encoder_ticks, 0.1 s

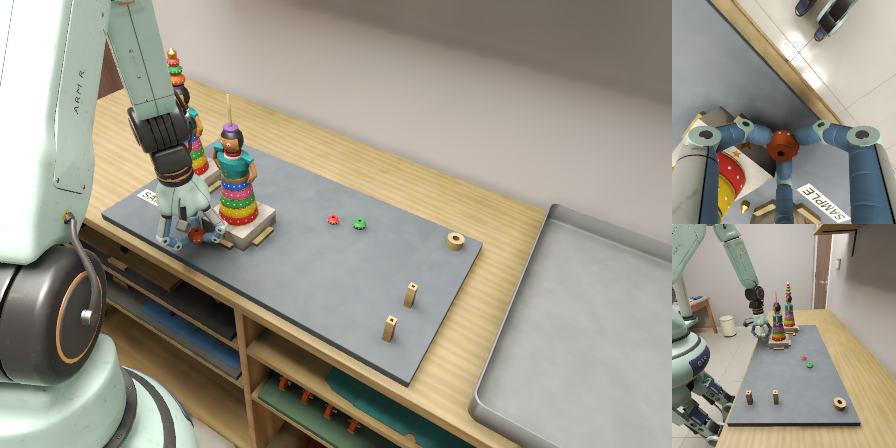R joints -29 30 127 -33 17 -45, 336 174 41, 8 -7 -99, -27 96 -9, 28, tips 0 -23 132, 19 11 131, -19 11 132. Torso joints 286. Base. Camera -107 -354 678, 66 35 -67, 52 -85 7
1714,2391,3492,1671,2243,1535,28,0,-23,132,19,11,131,-19,11,132,286,0,0,2048

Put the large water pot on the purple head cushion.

1710,2319,3495,1765,2305,1439,13,0,-19,130,13,8,129,-11,7,129,286,0,0,2048
